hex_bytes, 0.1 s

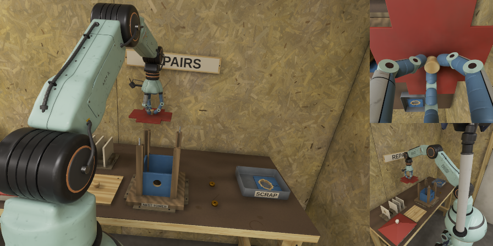R -126 332 946, 0 100 2, 52 -2 85, 18, tips 0 -16 146, 15 9 146, -14 8 146. Base. Camera 610, 3 37 93, 100 -9 0

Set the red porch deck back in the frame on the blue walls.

74375373A800800800FAB800800800800800800800800800800800800
